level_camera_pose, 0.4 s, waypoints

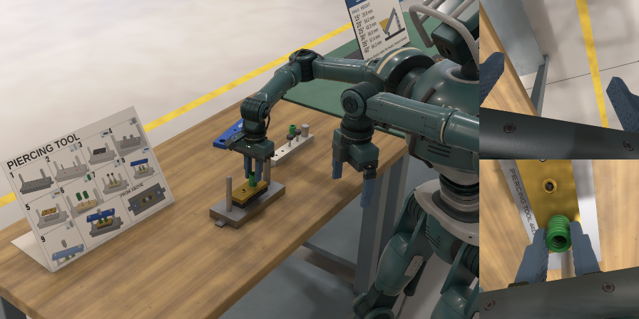R 39 964 1542, 0 100 0, -79 0 62, 23. L 241 753 1159, 0 100 0, 37 0 -93, 110. Base. Camera 1052, 0 51 86, 100 0 0
R510741636500600500421500562023 L560688540500600500537500407110 B500500500

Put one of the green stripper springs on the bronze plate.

R510741636500600500421500562034
